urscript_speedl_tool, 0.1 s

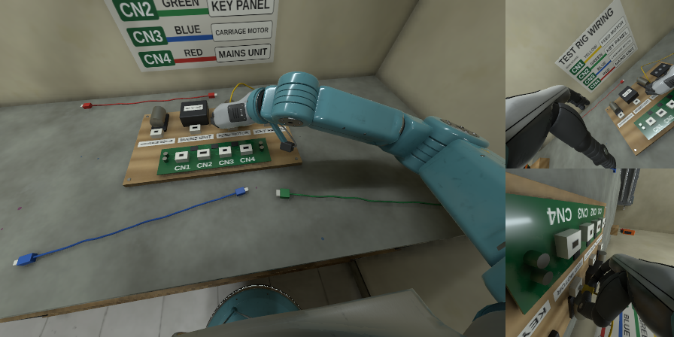R -60 302 371, -14 61 78, -98 1 -18, 3, tips 19 33 106, 18 58 108, 6 45 63. L -260 37 201, 0 100 0, 15 0 -99, 96, tips 15 12 123, 21 -106 124, 4 -106 125. Base. Camera 1142, 0 83 56, 100 0 0

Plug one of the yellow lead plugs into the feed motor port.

speedl(in_tool([0.023, -0.014, 0.000, 0.12, -0.02, 0.20]), a=5) # right
rq_move(254) # right
set_thumb([0.004, 0.020, -0.004]) # right
set_index([0.000, -0.020, 0.000]) # right
set_middle([0.000, 0.000, 0.000]) # right
speedl(in_tool([0.000, 0.000, 0.000, 0.00, 0.00, 0.00]), a=5) # left
rq_move(0) # left
set_thumb([0.000, 0.000, 0.000]) # left
set_index([0.000, 0.000, 0.000]) # left
set_middle([0.000, 0.000, 0.000]) # left
set_base([0.000, 0.000, 0.00])
